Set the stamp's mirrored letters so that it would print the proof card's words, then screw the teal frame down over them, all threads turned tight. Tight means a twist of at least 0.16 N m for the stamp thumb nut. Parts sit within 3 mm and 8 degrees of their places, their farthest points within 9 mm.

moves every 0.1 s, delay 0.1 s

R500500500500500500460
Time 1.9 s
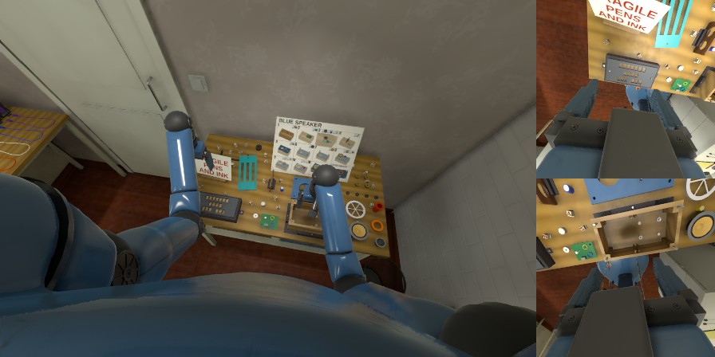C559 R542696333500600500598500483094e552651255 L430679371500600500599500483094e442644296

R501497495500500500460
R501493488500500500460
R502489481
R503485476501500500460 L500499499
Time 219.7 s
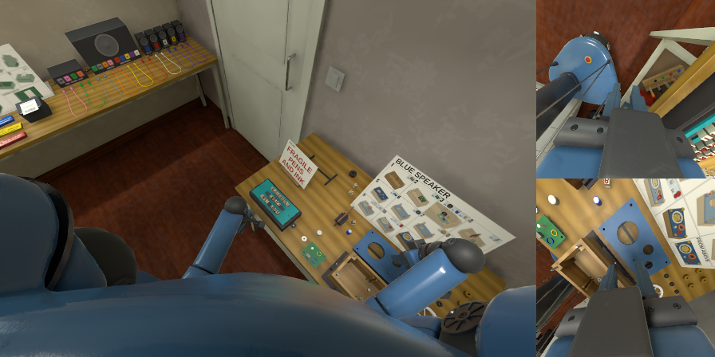C559 R611686282497599516598499522034e548653233 L472726322500600500551500586020e446653248

R551498459501502498500
R556500468500499498500
R560502478500495499500
R563503490500492501500
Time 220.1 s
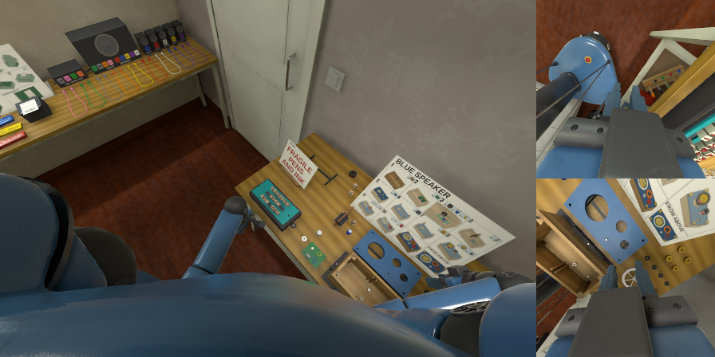C559 R637686265498598518598498522034e564653239 L472726322500600500551500586020e446653248

R564505501500491502500
R564506511500489501500
R562507518501488500500
R558508522501488500500
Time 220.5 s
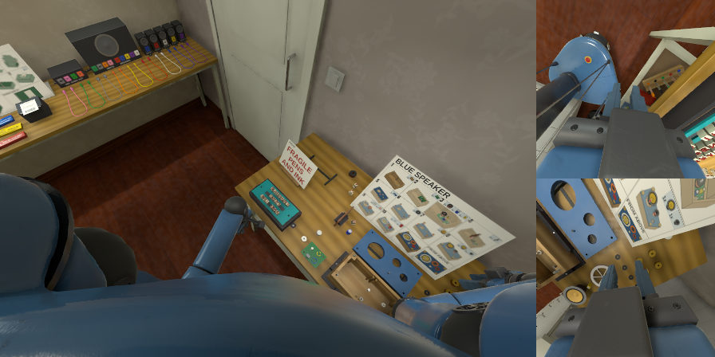C559 R664689269492598519593500537034e591645244 L472726322500600500551500586020e445653248

R554507524500489500500
R549506524500490499500
R543506522501491499500
R535505518501493499500
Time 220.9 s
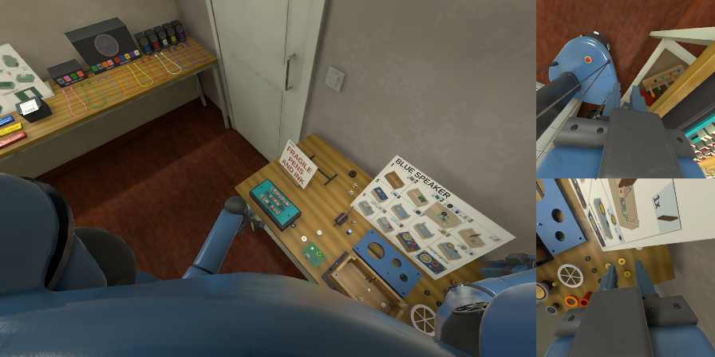C559 R686692279489598518586501552034e614630251 L472726322500600500551500586020e445653248

R524503513500495499500
R514501508500497499500
R506499503
hold
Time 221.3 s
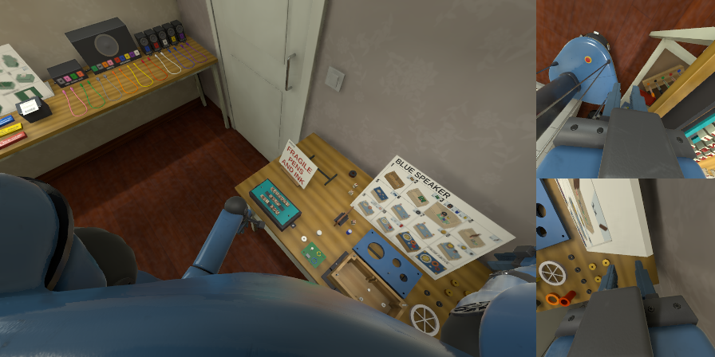C559 R693693283488598517583500556034e623620254 L472726322500600500551500586020e445653248

R500500500500500500500
hold
hold
R500501500 L500501500
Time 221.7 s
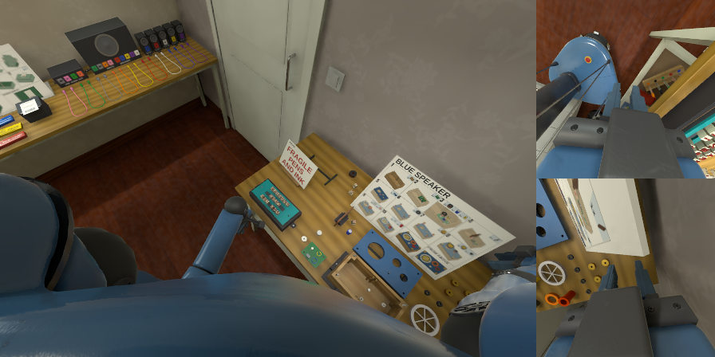C559 R693693283488598517583500556034e624619254 L472726322500600500551500586020e445653248

R500507500e500507500 L500507500e500507500
R500514500e500516500 L500515500e500516500
R500521500e500520500 L500521499e500521500
R500526500e502519500 L500525500e500521501
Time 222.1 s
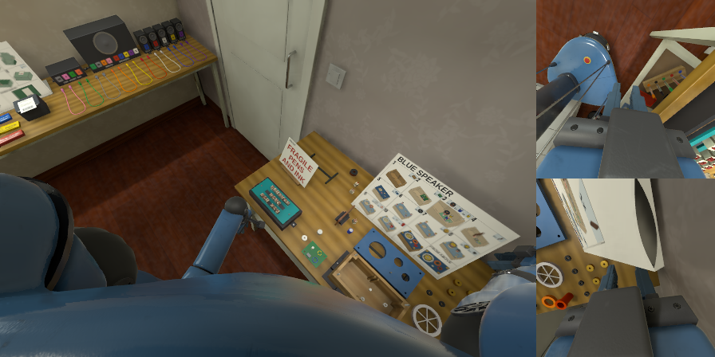C559 R693694283488598517583500556034e624619254 L473727322500600500551500586020e446653248

R500525500e501519500 L500525500e500520501
R501519500e500520500 L500520500e500520500
R500518500e500520500 L500519500e500520499
R500519500e500520500 L499519500e500520500
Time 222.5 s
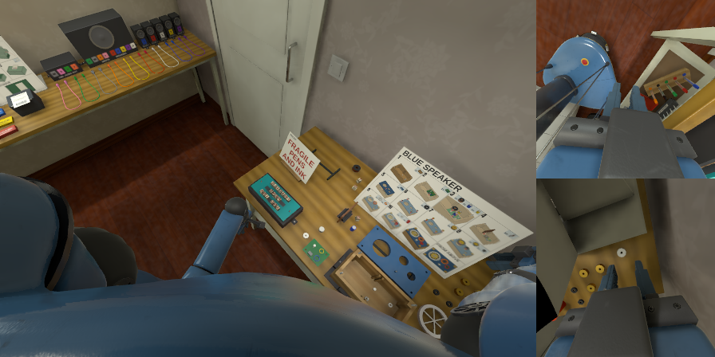C559 R693695283488598517583500556034e624617254 L472728322500600500551500586020e445652248

R500519500e500521500 L500518500e500520500
R500514500e498523499 L500514500e499520499
R500507500e498516499 L500507499e499513499
hold
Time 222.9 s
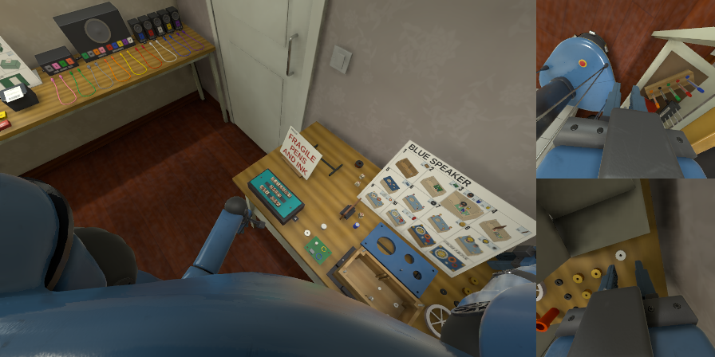C559 R693693283488598517583500556034e624619254 L472726321500600500551500586020e445653247

hold
hold
hold
R495502502
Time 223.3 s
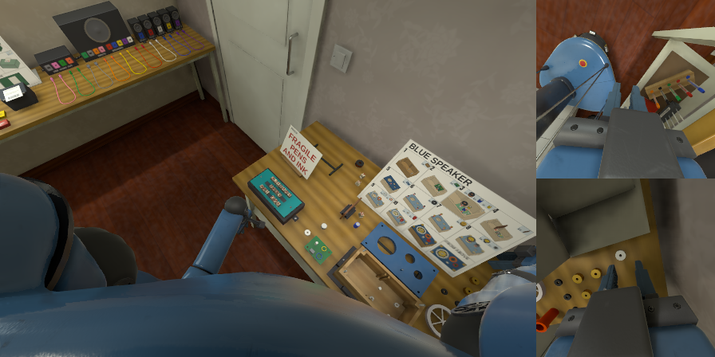C559 R693693283488598517583500556034e624619254 L472726322500600500551500586020e445653248

R490504504
R487506505
R488507505
R492508503
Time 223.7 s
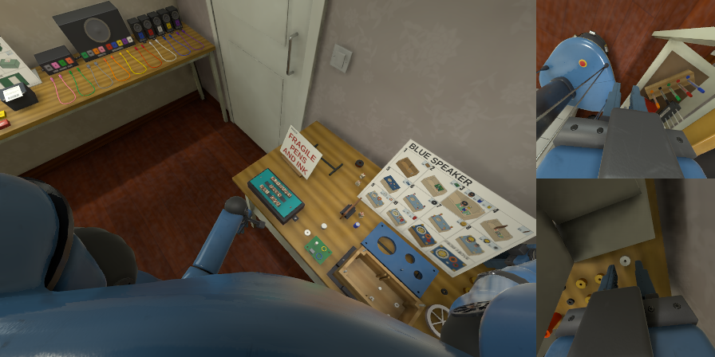C559 R688695285489598517583500556034e619625254 L472726322500600500551500586020e445653247

R497508501
R500505501
R500502501
R500501500
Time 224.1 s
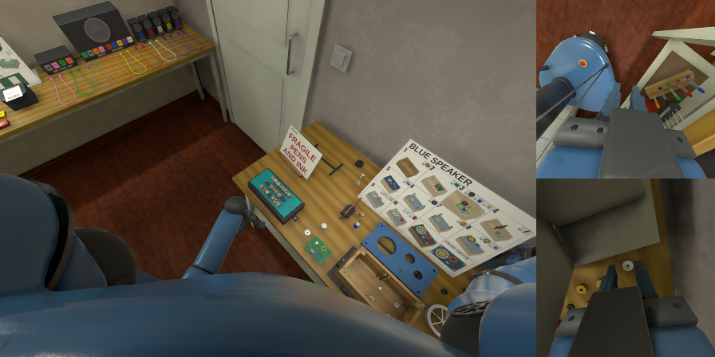C559 R687698285488598517583500556034e618625254 L472726322500600500551500586020e445653247

hold
hold
R500508501
R501517502
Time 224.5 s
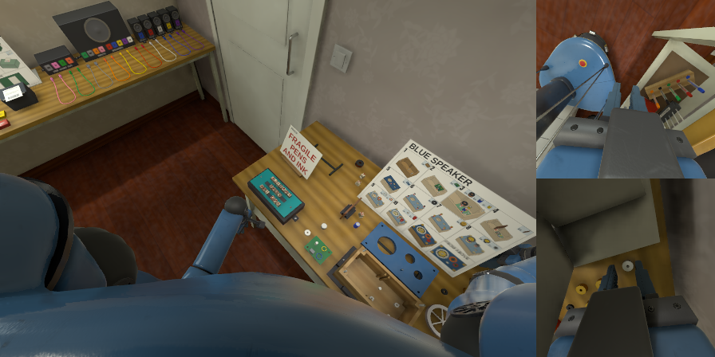C559 R688698285488598517583500556034e619625254 L472726322500600500551500586020e445653247

R501517502
R500513501500501500496
R500508500
R500503500
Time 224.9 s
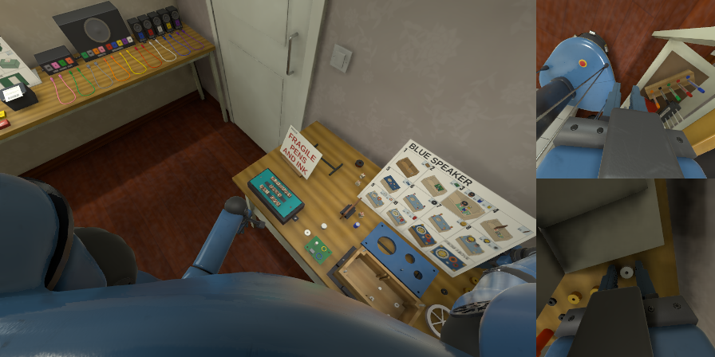C559 R687705286488598517583500555033e621621256 L472726321500600500551500586020e445653247

R500500500500500499496
hold
R500500500500500500496
hold
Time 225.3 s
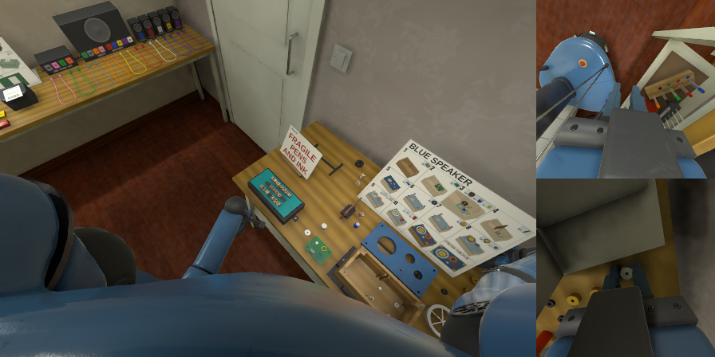C559 R688706286489598517583500555022e622621256 L472726322500600500551500586020e445653247

R500500499500500500496
hold
R500500500
hold
hold
